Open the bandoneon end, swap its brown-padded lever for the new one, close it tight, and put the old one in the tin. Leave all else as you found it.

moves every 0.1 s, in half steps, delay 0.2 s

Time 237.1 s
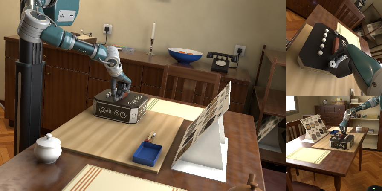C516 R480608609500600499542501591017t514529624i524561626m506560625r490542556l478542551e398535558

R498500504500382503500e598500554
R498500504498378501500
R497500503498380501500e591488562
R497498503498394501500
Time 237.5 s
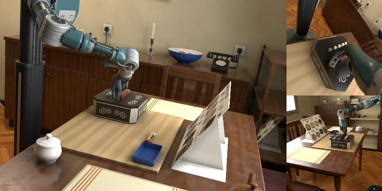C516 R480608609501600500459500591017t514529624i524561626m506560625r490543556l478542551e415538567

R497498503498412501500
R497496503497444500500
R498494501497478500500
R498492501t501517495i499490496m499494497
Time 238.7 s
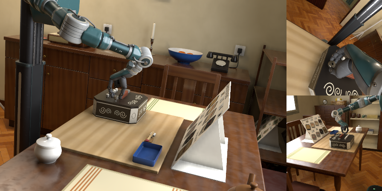C516 R479606609500600500407500538018t513528624i524561625m507561625r490543556l478542551e431535578

R502462472500584500500e450490453
R503478463500604500500t502514496m499495498e432500447
R503494461500608500500e422504448
R505498462502610499500t502516495i498490497m499494498e413506450
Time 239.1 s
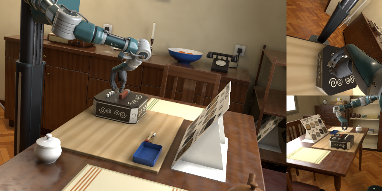C516 R480597605500600500433500574018t513528624i524561625m507561625r490543556l478542551e425531571

R503498463502610499500t503518495i498489497m500493498e407500452
R503498463500610497500t503519494m500492497e407496458
R503500463500610497500i498488496e409490464
R504500465500606497500e419484472
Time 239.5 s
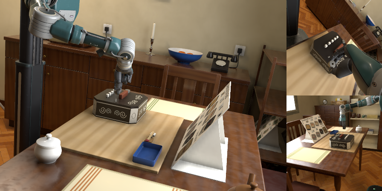C516 R481597596500600500507500600017t514529624i524561626m506561625r490543556l478542551e407531560

R503500466499602498500e432480479
R504500471500594497500e447478484
R504500473500584497500e458492491
R503504476500578497500e467514499
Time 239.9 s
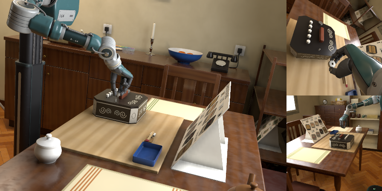C516 R482597588499600499575501566017t514529624i524561626m506560625r490543556l478542551e390527554

R505522475499580498500e471548509
R504544473499582498500e478576521
R502574477499570498500e490584529
R501598483499554498500e503576531
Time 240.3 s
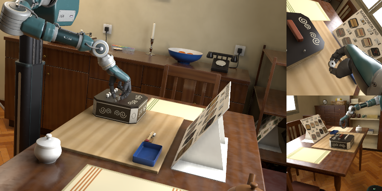C516 R483600581500600500599500513017t514529624i524561626m506560625r490543556l478542551e383530553

R502608490497534500500e511564532
R499602496497518500500e513552528
R497578500
R497550503500502500500t502515496i498490497m500494498
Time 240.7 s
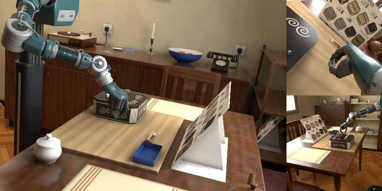C516 R484620578500600500598500478017t514529624i524561626m506560625r490543556l478542551e383546559

R500526503t501506499i499496499m500497499
R500516503t500499500i500501500m500501500
Rt500499500i500501500
Rt500499500i500502500m500502500
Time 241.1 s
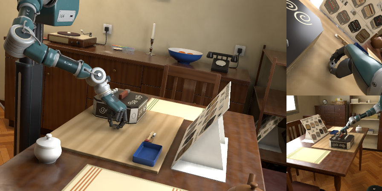C516 R484630577500600501597500476018t514528624i525561626m507561626r490543556l478542551e384551563

Rt500499500i500502500m500502500
Rt500496500i500505500m500505500
Rt501494500i500508500m500508500r500499502l500500503
Rt501496500r500498506l501498505
Rt501500500i499503499r500498504l501497505
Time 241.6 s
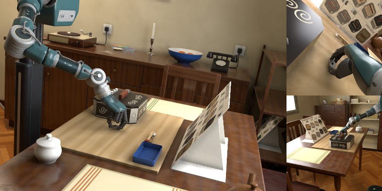C516 R484631577500600500597500476024t514525624i525565626m506564625r490543556l478542551e384552563

R500494503r500498506l501498504
R498474504r500499505l500500503
R498448504l500500502
R499414508499502498500l500500502
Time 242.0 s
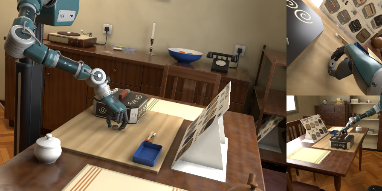C516 R484631578500600500597500476033t514523624i524570625m507571626r490541561l479539556e384552563

R501388517500504500500t500498500i500502500m500502500r500500501
R504382536498508501500
R505396559498512501500e522478492
R508426587500516500500
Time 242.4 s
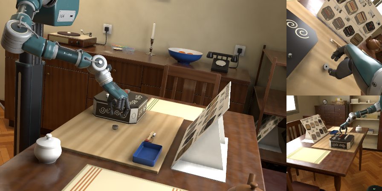C516 R484614579501600500597499475033t515523624i524571625m507571626r490540565l478539559e382546559

R511458609501522502500
R514484622501524502500
R514496625500524500500
R512500626500526500500e585550567
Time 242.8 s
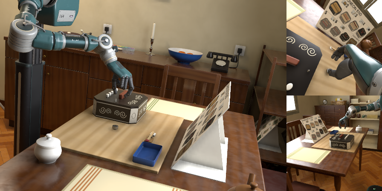C516 R485597595500600500593499463036t514521624i524572625m507573626r490540566l478539559e390547561

R512500626500526500500e589544577
R511500624500526500500e586542590
R511504622498524501500e577540597
R512512613498522501500e565534599
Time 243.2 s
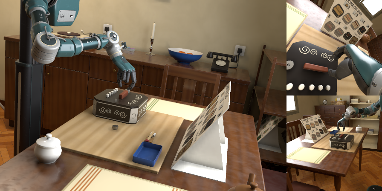C516 R488597622501600500584500446036t514521624i524572625m507573626r490540566l478539559e408558575

R509518597500520500500e549528589
R505522564500514500500e528520561
R500524534e509512532
R500520513500502500500e500506513
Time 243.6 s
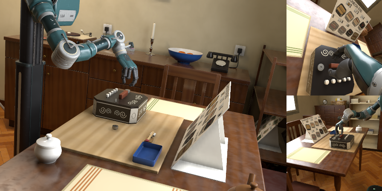C516 R491599646500600500574500433036t514521624i524572625m507573626r490540566l478539559e422565596

R501512504
R498506501
hold
hold
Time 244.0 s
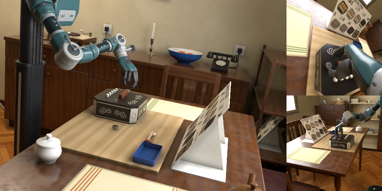C516 R491603650500600500572500430036t514521624i524572625m507573626r490540566l478539559e423567601

R500502503
R500512503
R498520504
R498524504
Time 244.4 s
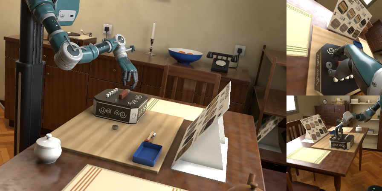C516 R491604650500600500572500431036t514521624i524572625m507573626r490540566l478539559e423567600

R500522503t501504500i500498500m500496500
R498514501t501506500i500496500m500494500
R498508501i500496500
Rt500505500i500496500m500494500
